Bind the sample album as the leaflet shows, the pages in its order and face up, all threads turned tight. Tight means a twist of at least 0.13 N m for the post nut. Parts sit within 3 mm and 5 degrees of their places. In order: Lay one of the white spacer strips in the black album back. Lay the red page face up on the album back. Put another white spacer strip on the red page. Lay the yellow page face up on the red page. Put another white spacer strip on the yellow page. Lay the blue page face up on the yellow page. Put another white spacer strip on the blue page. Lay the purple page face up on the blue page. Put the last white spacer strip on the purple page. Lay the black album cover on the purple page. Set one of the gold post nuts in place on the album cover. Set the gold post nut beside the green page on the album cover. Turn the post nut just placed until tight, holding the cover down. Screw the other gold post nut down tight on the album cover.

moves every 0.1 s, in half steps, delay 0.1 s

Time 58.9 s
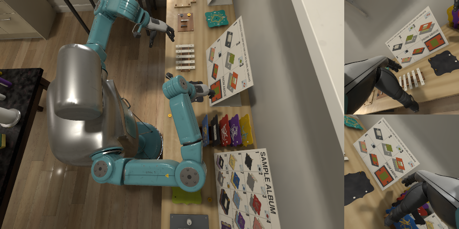C571 R522662322500600500595500530096t515488623i521606624m504606625e509629244 L480653398500600500405500470096t515512623i521394624m504394625e409638437

hold
B500502496
B502506487
B504512474
B506517462
B508522451
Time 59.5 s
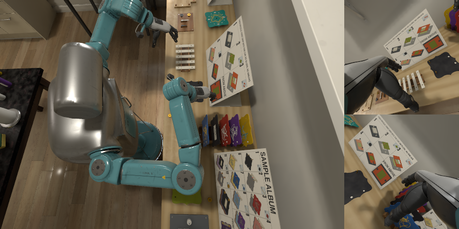C571 R523662319500600500597500525096t515488623i521606624m504606625e507629242 L485653397500600500403500475096t515512623i521394624m504394625e415638439

B509526441
B510530434
B511532429
B512533426
B513532426
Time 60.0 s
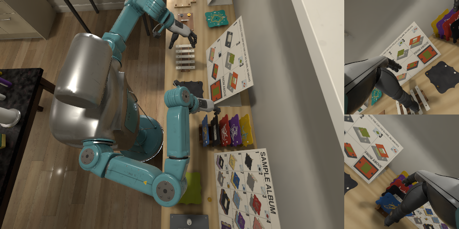C571 R526662304500600500600500500096t515488623i521606624m504606625e493629233 L508653389500600500400500499096t515512623i521394624m504394625e448638446

B512531428
B511530433
B509527439
B508523447
B507519458
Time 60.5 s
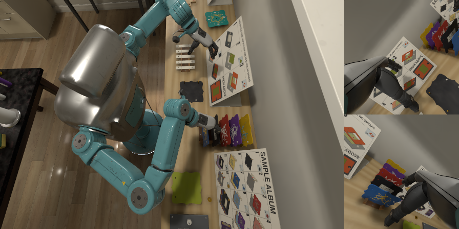C571 R525662288500600500597500475096t515488623i521606624m504606625e474629228 L530653375500600500403500525096t515512623i521394624m504394625e487638445

B505514470
B502508482
hold
hold
hold
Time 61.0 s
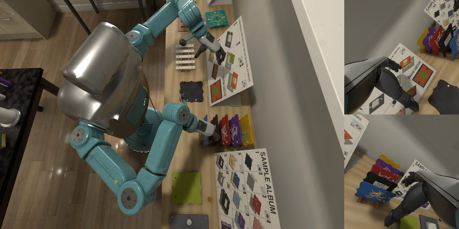C571 R524662283500600500594500467096t515488623i521606624m504606625e467629227 L536653369500600500406500533096t515512623i521394624m504394625e502638442

hold
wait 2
R500498500 L500498500
R499486502e494484501 L499486502e503500495
R497468501e491464504 L497468501e505490489
R497452501e485450505 L496454500e506480487
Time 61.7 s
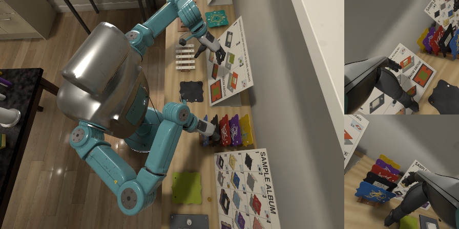C571 R524661283500600500594500467096t515488623i521606624m504606625e467628228 L536652369500600500406500533096t515512623i521394624m504394625e502638442

R497446501e486448508 L497446501e508476484
R500448500e486448508 L501448498e505472484
R500452500e487450506 L501452498e501470487
R501456498e487452506 L500454500e500472488
R503464499e488456504 L503464499e499476490
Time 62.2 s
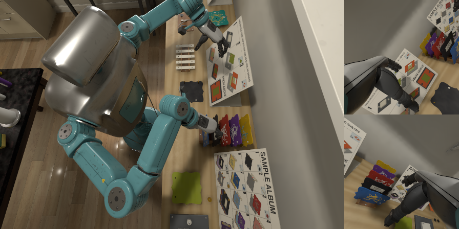C571 R524647283500600500594500467096t515488623i521606624m504606625e463614230 L535639369500600500406500533096t515512623i521394624m504394625e504631438

R503480499e491468504 L503480499e497486493
R503496499 L503494499e500502496
hold
hold
hold
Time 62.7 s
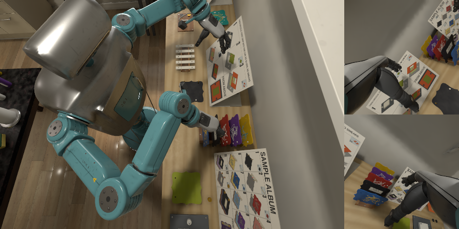C571 R524643283500600500594500467096t515488623i521606624m504606625e462608230 L536634369500600500406500533096t515512623i521394624m504394625e503628436

hold
hold
Li499500500m500505500
Li497500500m500529496
L500500500i496500500m501554477
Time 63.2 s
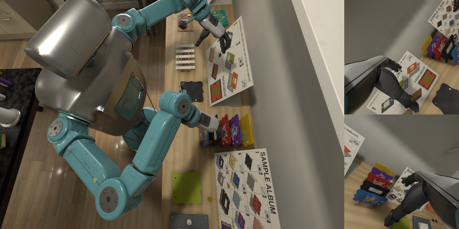C571 R524643283500600500594500467096t515488623i521606624m504606625e462608230 L536634369500600500406500533096t515512623i521394624m504395625e504628436

Li495500500m502553460
Lm502533455
Lm501512470
hold
hold
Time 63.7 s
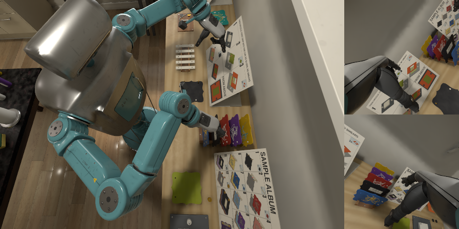C571 R524643283500600500594500467096t515488623i521606624m504606625e462608230 L536634369500600500406500533072t515512623i515395624m506456578e504628436

Lm500500499
hold
Rt500501500i500499500m500499500 Lt500499500i500505501
R499504509506504502500t500506501i500494501m500493500 L496504507500506500500t500494502i500512502
R498510522516508505500t500511501i500489501m500488500 L490512515500516500500t500488501i500516498e472496532
R495522542530516509500t500515501i500486501m500488500 L480524532500532500500t500486500i500514494
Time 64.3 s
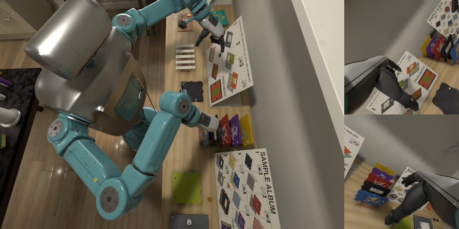C571 R524643284499600503594502465095t515492624i521601625m504602625e462608230 L535634370500600500407500536064t515509624i515403625m506457575e503628437

R491530563542524512500t500513500i500488500m500488500 L468536546500546500500t500488498i500512487
R489534573549532517500t500512500i500489500m500488500 L462544556500556500500t500491494i501511485
R489532576551536521500t500512500i500489500m500488500 L459546561499564502500t500490487i501511489
R488528575550540525500t500514500i500488500m500488500 L456548562499566502500t500489485i501509495
R485524571548542528500t500512500i500489500m500488500 L456546562500564500500t500490488i500503499e378426546
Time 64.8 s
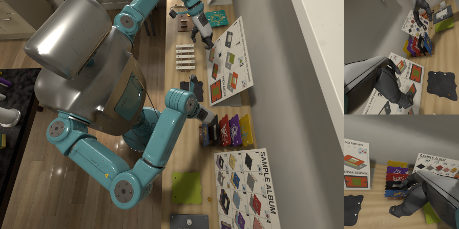C571 R521651303491590543580533449056t515511624i521582626m504583625e466616235 L526645383500600501433499575033t516489616i516424608m506457575e479624457

R486522567546542529500t500510500i500488500m500488500 L457546563498564499500t500491494i500501499e411448521
R488518563543544530500t500509500i500493500m500489500 L461548565497564501500t500496500i501506498m500500498
R488514559541546533500t500502500i500494500m500495500 L461550561497560501500t500500499i500502500m500500499
R491514556538546536500t500503500i500496500m500496500 L464554553500556500500t501497499
R491512551536546537500t500500499i500498500m500499500 L473562539502542501500t501493497i501505499m500500499
